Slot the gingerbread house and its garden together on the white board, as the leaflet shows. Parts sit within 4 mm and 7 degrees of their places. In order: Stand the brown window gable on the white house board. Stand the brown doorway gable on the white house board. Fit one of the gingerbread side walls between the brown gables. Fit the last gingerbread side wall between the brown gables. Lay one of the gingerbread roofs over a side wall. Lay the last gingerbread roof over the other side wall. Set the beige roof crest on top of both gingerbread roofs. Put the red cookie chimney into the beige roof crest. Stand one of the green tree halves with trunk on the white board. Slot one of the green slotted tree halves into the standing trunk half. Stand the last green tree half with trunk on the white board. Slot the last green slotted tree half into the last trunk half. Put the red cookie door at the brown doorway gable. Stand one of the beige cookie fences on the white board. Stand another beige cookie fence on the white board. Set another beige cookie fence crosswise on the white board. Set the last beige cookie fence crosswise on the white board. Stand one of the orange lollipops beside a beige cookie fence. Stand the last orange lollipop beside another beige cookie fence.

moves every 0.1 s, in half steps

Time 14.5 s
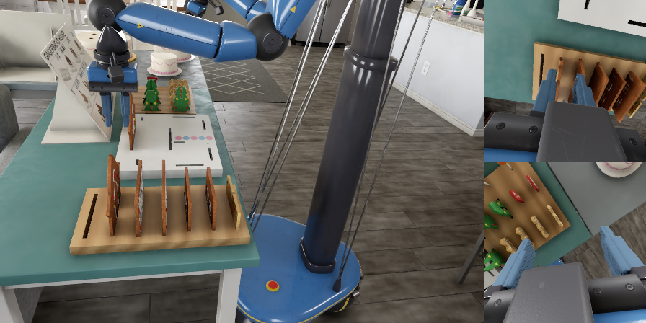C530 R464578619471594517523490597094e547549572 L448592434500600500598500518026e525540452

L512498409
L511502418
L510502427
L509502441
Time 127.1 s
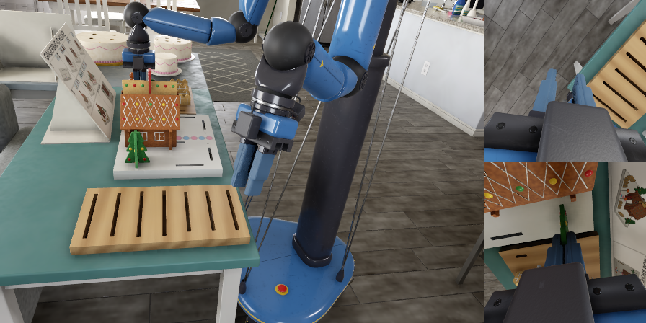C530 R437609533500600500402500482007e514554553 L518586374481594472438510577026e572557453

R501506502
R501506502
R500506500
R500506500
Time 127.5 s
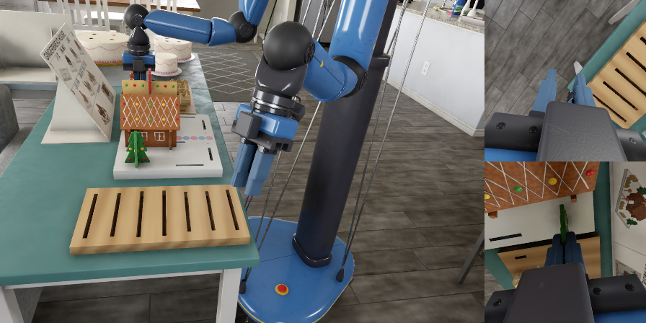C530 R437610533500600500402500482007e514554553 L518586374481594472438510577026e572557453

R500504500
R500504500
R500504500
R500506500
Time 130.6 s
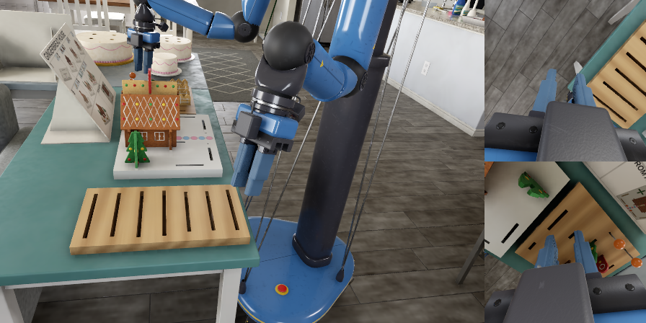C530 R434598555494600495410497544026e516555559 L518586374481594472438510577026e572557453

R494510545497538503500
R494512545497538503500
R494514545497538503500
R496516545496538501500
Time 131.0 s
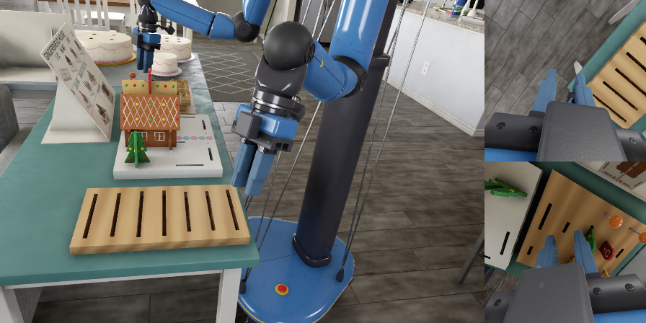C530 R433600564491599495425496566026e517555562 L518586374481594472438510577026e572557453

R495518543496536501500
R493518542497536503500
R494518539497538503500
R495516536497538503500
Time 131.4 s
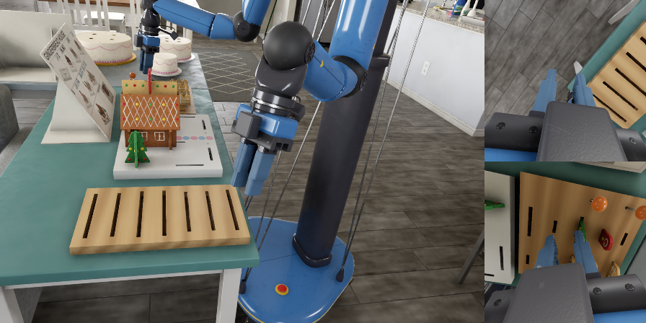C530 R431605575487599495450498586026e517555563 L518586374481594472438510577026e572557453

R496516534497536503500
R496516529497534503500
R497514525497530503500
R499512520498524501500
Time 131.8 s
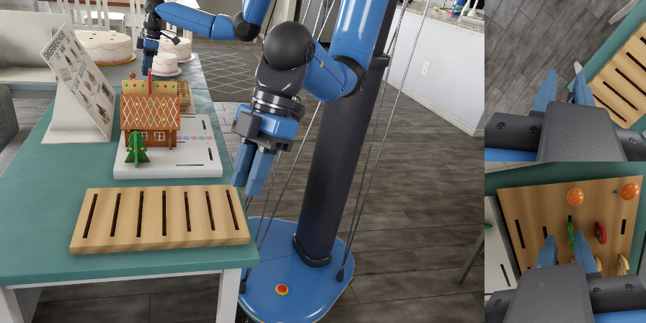C530 R430608581484599496472499596026e517555565 L518586374481594472438510577026e572557453

R501510513498516501500
R500506504
R500504500
hold
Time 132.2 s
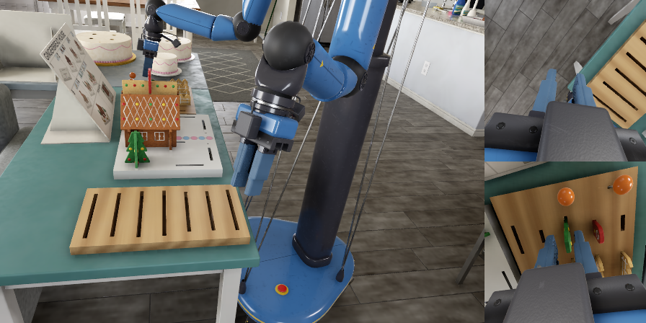C530 R430610583483598496481500598026e517555565 L518586374481594472438510577026e572557453

R500500500
hold
hold
R497514499
R496530500
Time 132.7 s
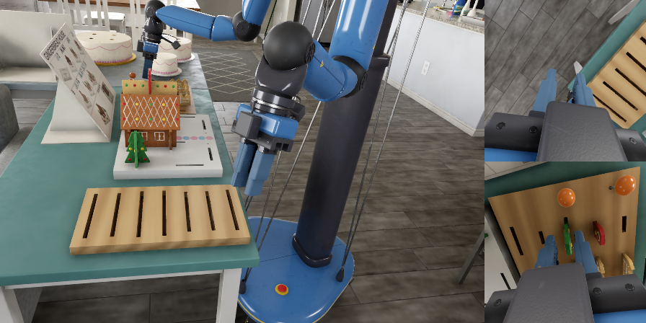C530 R430613583483598496481500598026e517555565 L518586374481594472438510577026e572557453

R496534500
R495530498
R495520498
R498510501
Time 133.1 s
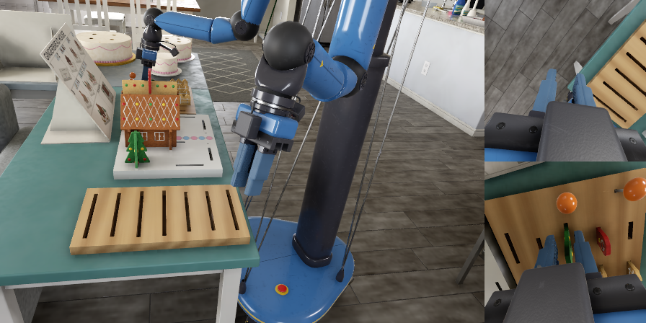C530 R428618582483598496481500598026e516555565 L518586374481594472438510577026e572557453

R500504500
hold
hold
R500500500500500500482
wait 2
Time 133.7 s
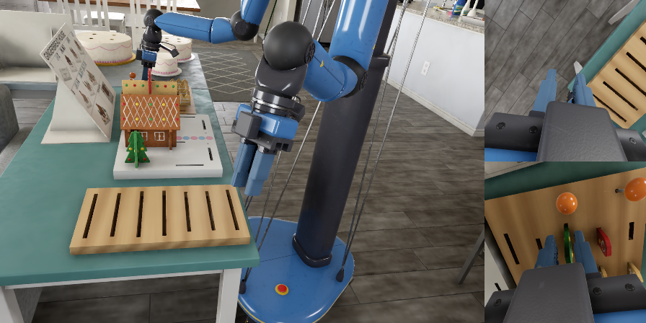C530 R429619582483598496481500598026e516555565 L518586374481594472438510577026e572557453

hold
hold
hold
hold
hold
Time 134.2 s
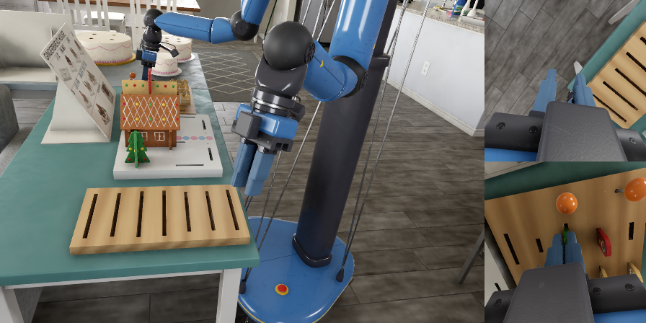C530 R429619582483598496481500598007e516555565 L518586374481594472438510577026e572557453

R500486500
R500472500
R502458499
R503448497
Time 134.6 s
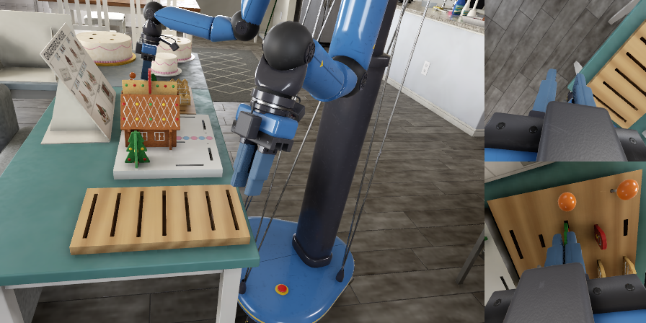C530 R429612582483598496481500598007e516555565 L518586374481594472438510577026e572557453

R501444480
R500444457
R501444437
R502446424
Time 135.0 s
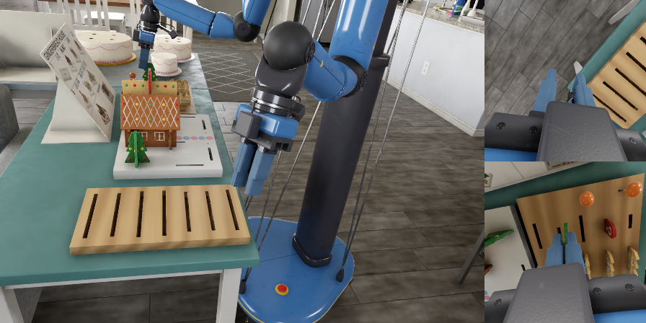C530 R429599572483598497481500598007e517555563 L518586374481594472438510577026e572557453

R503450415
R505454408
R503460404
R503468404500502500500
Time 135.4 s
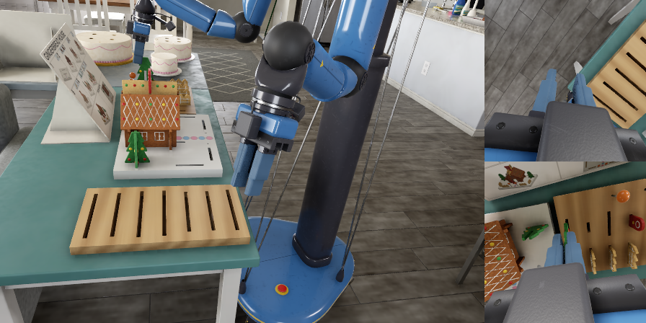C530 R430590551483598497481500598007e517555559 L518586374481594472438510577026e572557453

R502478411
R502488418
R503500430
R503510447
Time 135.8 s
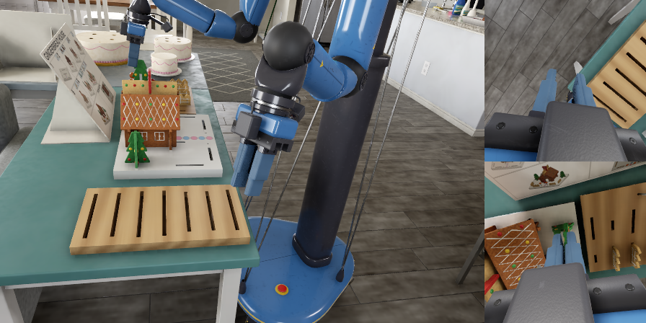C530 R431588534483598498482499598007e515554554 L518586374481594472438510577026e572557453

R502510471
R501506491
R500504500
hold
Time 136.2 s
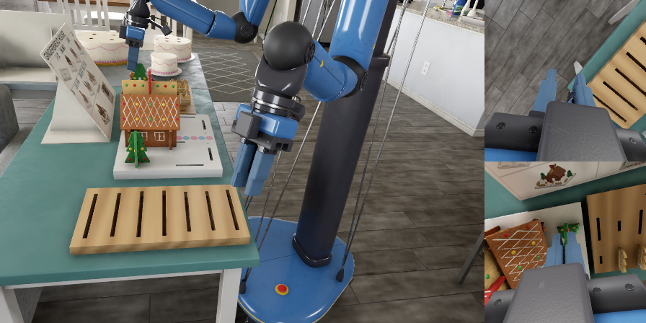C530 R431590532483598497482500598007e515554553 L518586374481594472438510577026e572557453

hold
hold
R502502499
R503504501
R501508502
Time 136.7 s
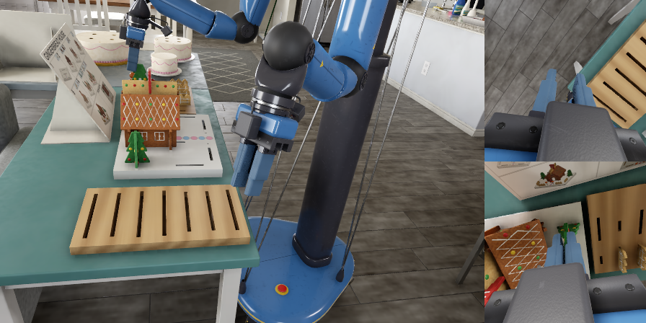C530 R431590532483598497482500598007e515554553 L518586374481594472438510577026e572557453

R500510500
R500510500
R500510500
R503512501
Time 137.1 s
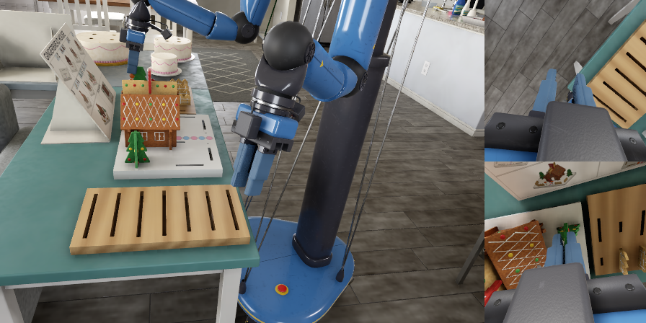C530 R431593532483598497482500598007e515555554 L518586374481594472438510577026e572557453

R502512499
R500510500
R500510500
R500510500
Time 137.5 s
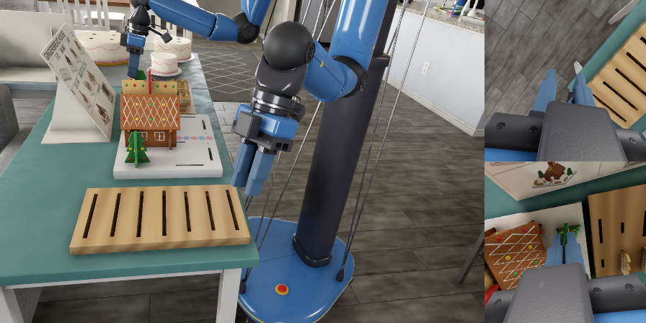C530 R431595532483598497482500598007e516555554 L518586374481594472438510577026e572557453

R500510500
R500510500
R501510502
R501510502
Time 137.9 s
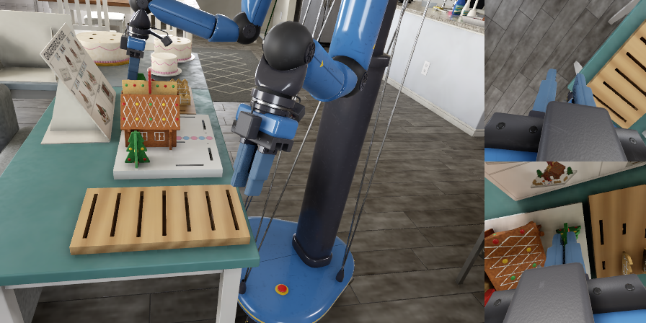C530 R431598532483598497482500598007e517555554 L518586374481594472438510577026e572557453

R500510500
R500510500
R500510500
R500510500
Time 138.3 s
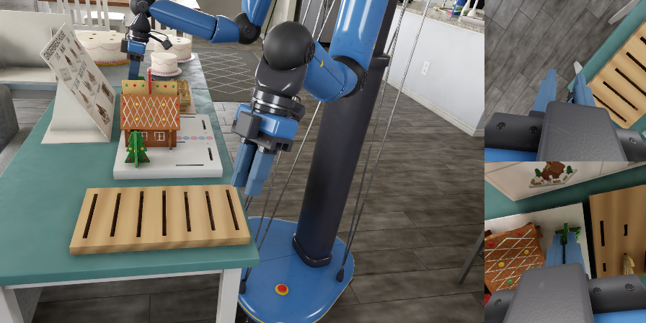C530 R431600532483598497482500598007e517555554 L518586374481594472438510577026e572557453

R500510500
R500510500
R502510499
R502508499
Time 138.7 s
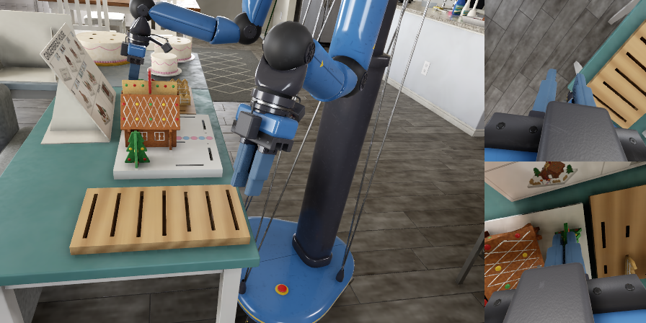C530 R431602532483598497482500598007e517555554 L518586374481594472438510577026e572557453

R500506500
R500504500
R500504500
R500508500
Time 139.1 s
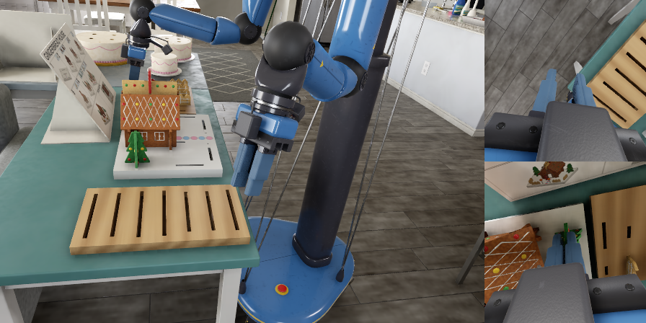C530 R431604532483598497482500598007e518555554 L518586374481594472438510577026e572557453

R500510500
R501510502
R501510502
R500510500
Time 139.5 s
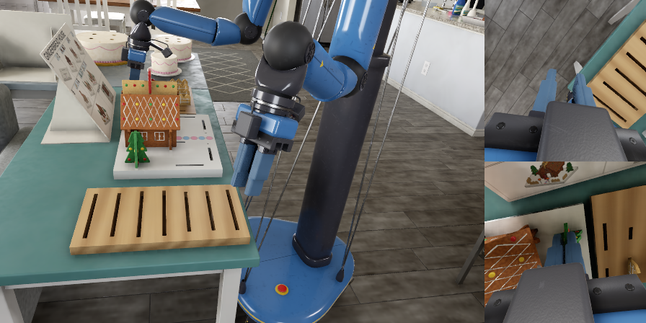C530 R431606532483598497482500598007e518555554 L518586374481594472438510577026e572557453

R500510500
R500510500
R502512499
R502512499
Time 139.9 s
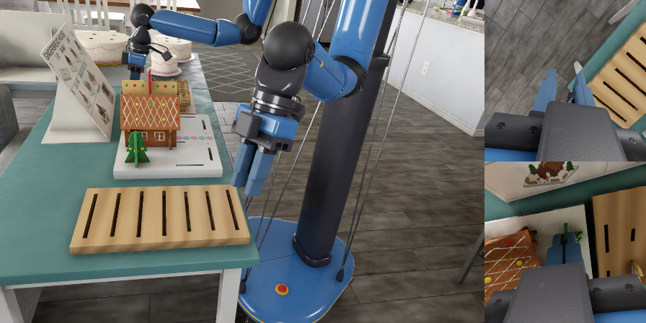C530 R431609532483598497482500598007e518555554 L518586374481594472438510577026e572557453

R500510500
R500510500
R500510500
R500510500
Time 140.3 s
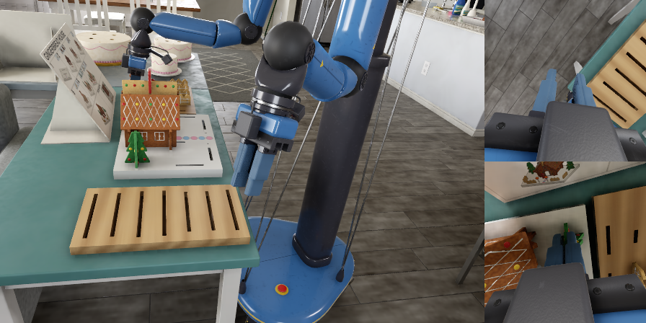C530 R431611532483598497482500598007e518555554 L518586374481594472438510577026e572557453

R500510500
R500510500
R501510502
hold
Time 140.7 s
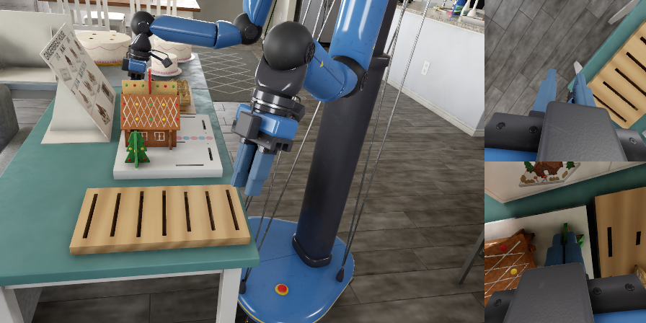C530 R431614532483598497482500598007e518555554 L518586374481594472438510577026e572557453

hold
R500500500500500500519
hold
hold
hold
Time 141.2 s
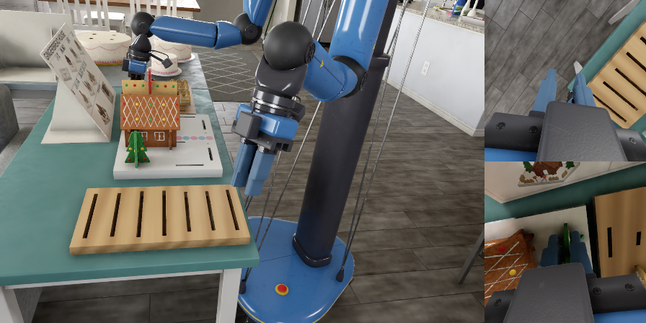C530 R431614532483598497482500598018e518555554 L518586374481594472438510577026e572557453

hold
hold
hold
R493494505499500503500
R480486514498502507500
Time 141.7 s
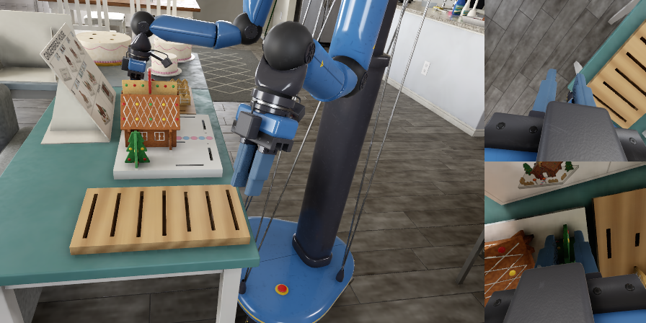C530 R430613533481598497482500598026e518555554 L518586374481594472438510577026e572557453

R476482531496502512500
R482482552496500517500
R494486571497500519500
R504488587497500520500
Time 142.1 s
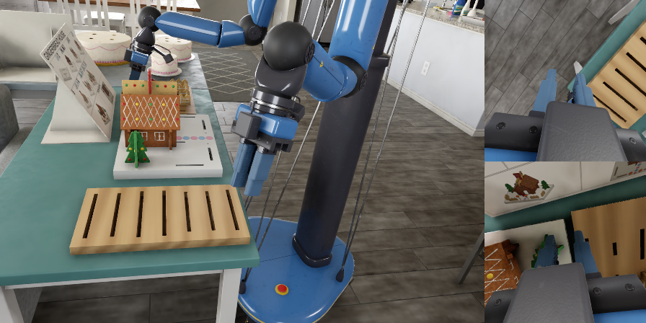C530 R426610546469595494482501598026e522556557 L517586374481594472438510577026e572557453

R513492598497500520500
R519494602497500520500
R521498603498500522500
R524502605498500522500
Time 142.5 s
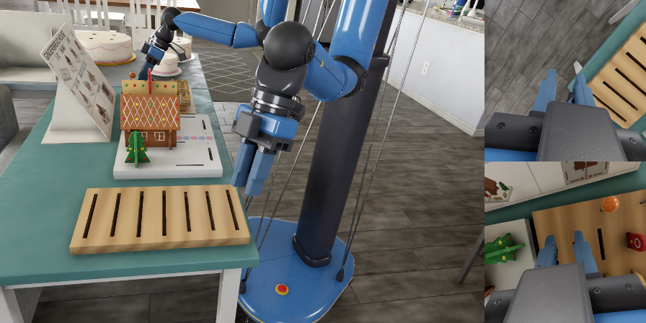C530 R431609569454589491482500598026e535558560 L518586374481594472438510577026e572557453

R525504602497500520500
R523508598498500518500
R521514593498500518500
R518518583498500516500
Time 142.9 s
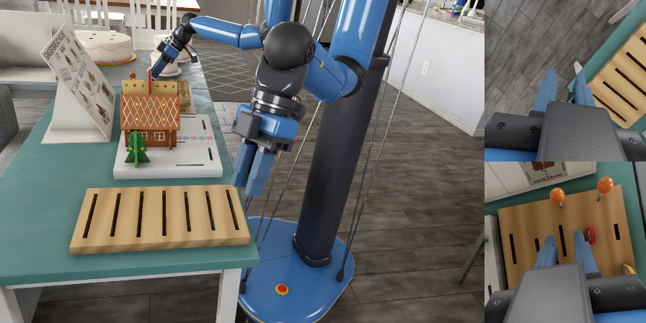C530 R436611590442581489481500598026e540558559 L518586374481594472438510577026e572557453

R511524567499500513500
R501528547500500511500
R498524527498500507500
R498512511
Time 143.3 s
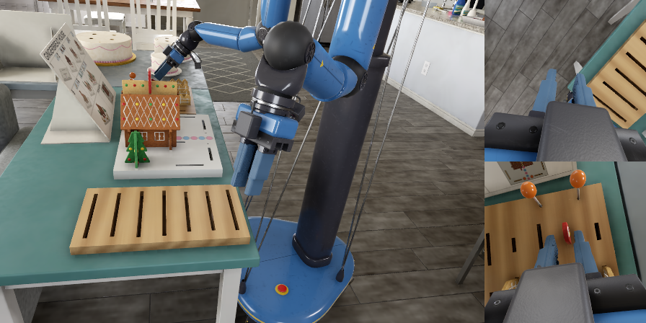C530 R436616599437576488481500598026e538558560 L518586374481594472438510577026e572557453

R501506502
hold
hold
hold
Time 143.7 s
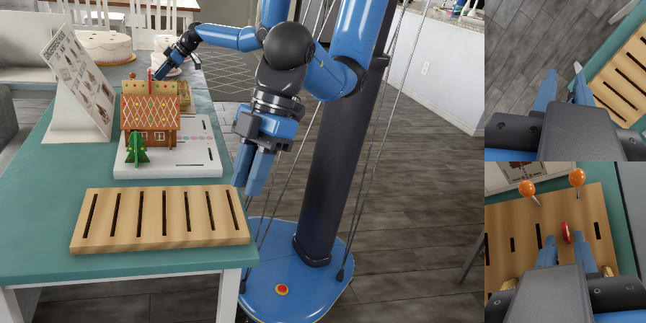C530 R436617599437576488481500598026e537558560 L518586374481594472438510577026e572557453

R490510497
R481522495
R476526494
R479524495
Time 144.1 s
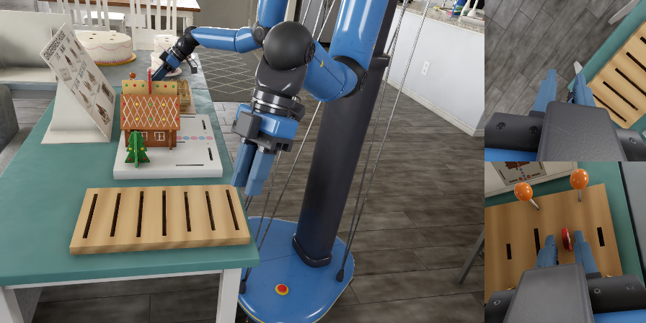C530 R432621598437577488481500598026e535558562 L518586374481594472438510577026e572557453

R486518497
R494508500
R498502501
hold
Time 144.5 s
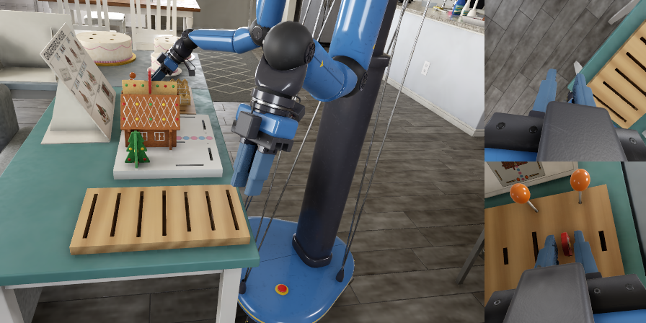C530 R431623598437577488481500598026e533557563 L518586374481594472438510577026e572557453

R500500500
R500500500500500500482
hold
hold
hold
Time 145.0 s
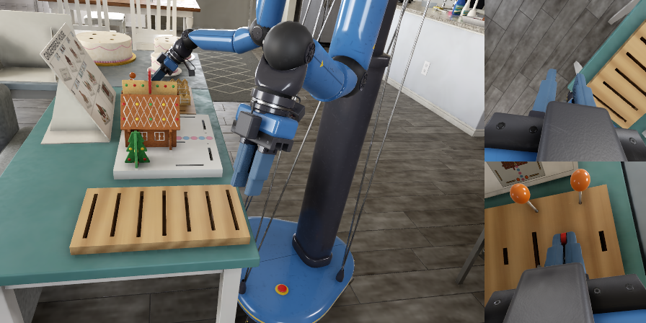C530 R431623598437577488481500598007e533557563 L518586374481594472438510577026e572557453

hold
hold
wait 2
R500488500
R500472500
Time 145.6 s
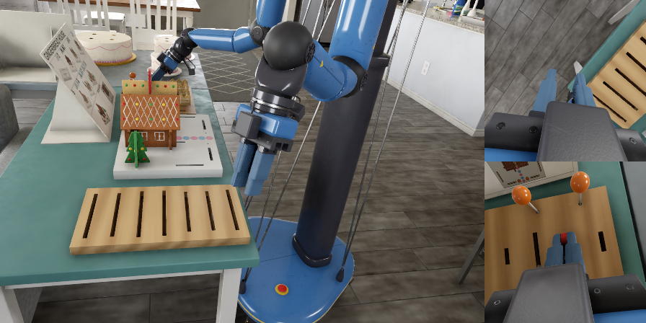C530 R431622598437577488481500598007e533557563 L518586374481594472438510577026e572557453

R502458499
R500450496
R501454476503502497500
R502462450505506491500
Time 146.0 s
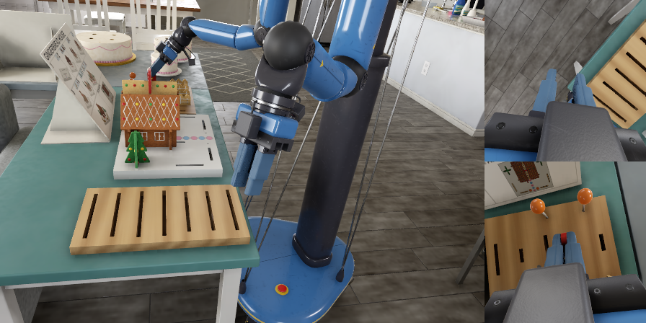C530 R431612594438578490483499598007e536558561 L518586374481594472438510577026e572557453

R506472427508508488500
R511478414508508488500
R524484407506508489500
R536488404507508491500
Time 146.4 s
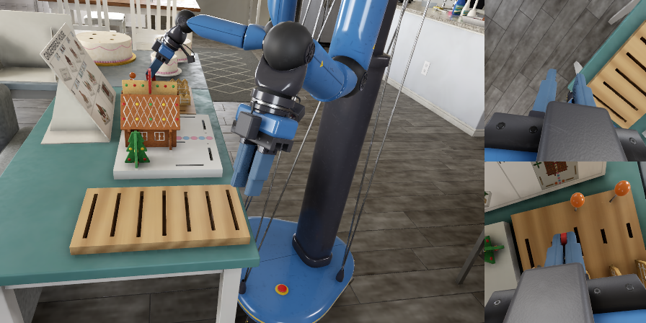C530 R435607574445584499489494599007e544557558 L518586374481594472438510577026e572557453

R550492408504506494500
R562494411501504497500
R570498417
R576500421499500503500
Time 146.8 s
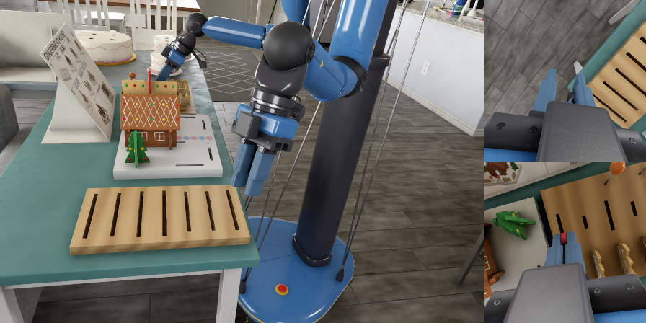C530 R449606555447584503492492599007e558556561 L518586374481594472438510577026e572557453

R580504424495498504500
R580506424495496504500
R578508424496496506500
R575510421494496507500
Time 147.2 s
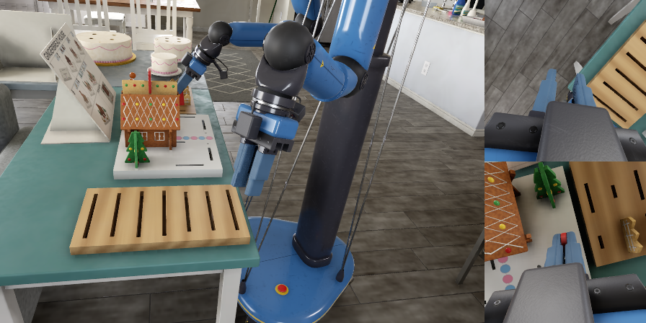C530 R467607538443582500490494599007e569551574 L518586374481594472438510577026e572557453

R566512416493494505500
R556516412493494505500
R543520406493494505500
R529520403495494504500
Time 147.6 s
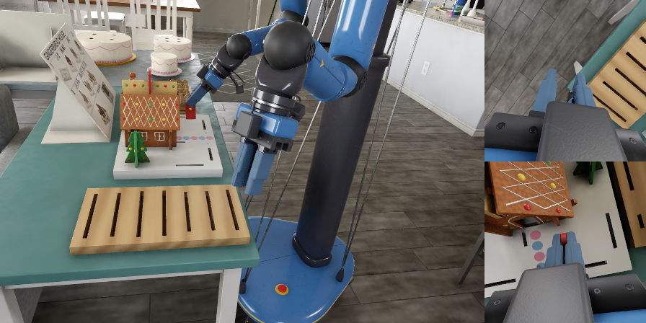C530 R478610519439579494486497599007e559550588 L518586374481594472438510577026e572557453

R516522404495494504500
R507522409495494504500
R501520426497494503500
R498518445496496501500
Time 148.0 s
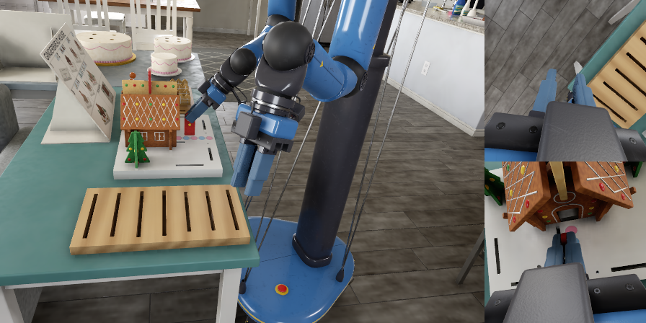C530 R479614502437577490483499599007e547555581 L518586374481594472438510577026e572557453

R498514468
R500508489500498500500
R500504500
hold
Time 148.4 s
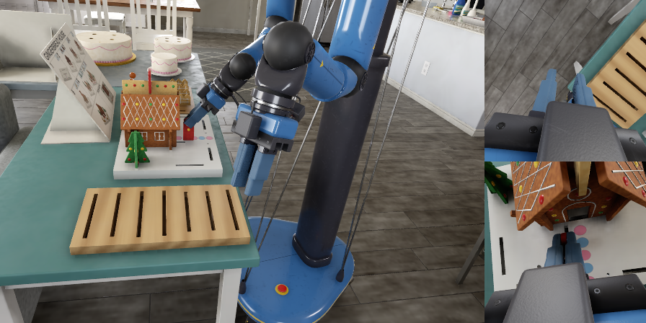C530 R479617498437576489482500598007e545556577 L518586374481594472438510577026e572557453

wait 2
R498500501
R493500498
R490500497
R490500497
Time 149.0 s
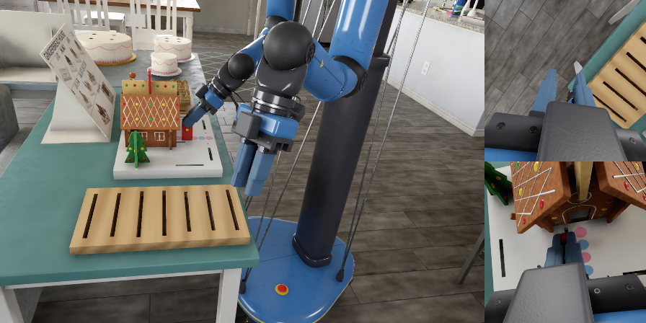C530 R477617498437576489482499598007e545556577 L518586374481594472438510577026e572557453

R489500498
R489500498
R490500497
R490500497
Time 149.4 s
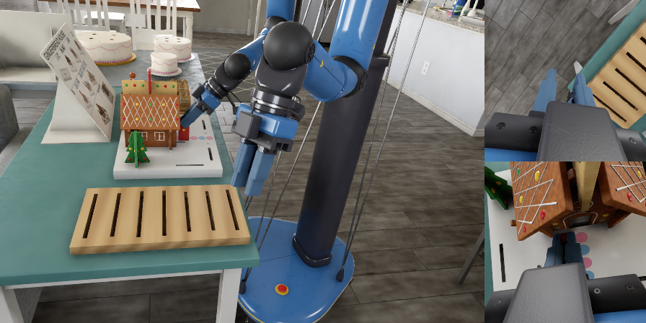C530 R475617497437576488482500598007e545556575 L518586374481594472438510577026e572557453

R489500498
R489502498
R490504497
R495504498
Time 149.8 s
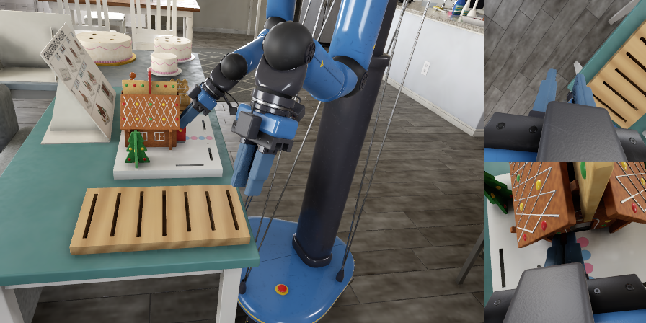C530 R472618497437577489482500598007e545556573 L518586374481594472438510577026e572557453

R497504499
R500506500
R501506502
R500504500
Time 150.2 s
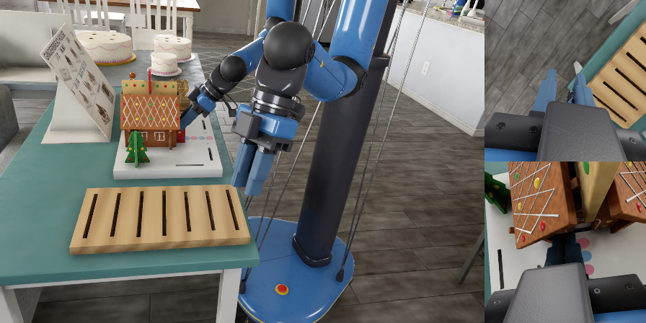C530 R472619497437576488482500598007e545556573 L518586374481594472438510577026e572557453

R500504500
R500506500
R500510500
R500510500
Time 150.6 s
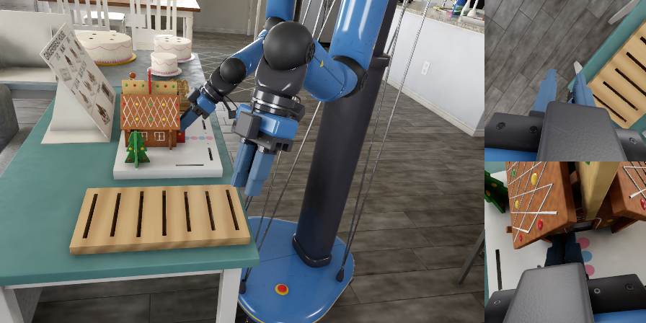C530 R472620497437576488482500598007e545557573 L518586374481594472438510577026e572557453

R500510500
R500510500
R501510502
hold
